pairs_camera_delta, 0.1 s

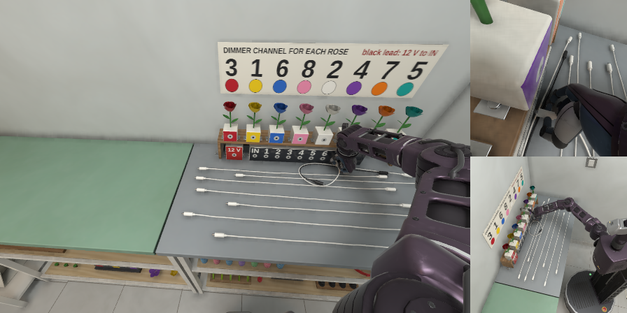R 399 35 729, -27 33 91, 88 47 9, 0, tips 13 29 90, 19 47 91, 5 38 53, -9 36 47, -19 35 42. Base. Camera 543, 0 -73 -68

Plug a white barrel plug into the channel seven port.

position x=-1 y=-1 z=+0 rotation rx=+0.0 ry=-0.1 rz=-0.1 grip=-1 thumb thumb_x=+3 thumb_y=+12 thumb_z=-5 index index_x=-1 index_y=-12 index_z=-7 middle middle_x=+0 middle_y=+0 middle_z=+0 ring ring_x=+0 ring_y=+0 ring_z=+0 little little_x=+0 little_y=+0 little_z=+0 | base forward=+0 left=+0 turn_left=+0.0
